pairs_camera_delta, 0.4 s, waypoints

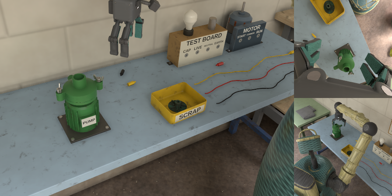R -58 -153 903, -5 79 62, -29 58 -76, 112. Camera 1519, 5 -79 -62

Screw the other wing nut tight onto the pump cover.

done
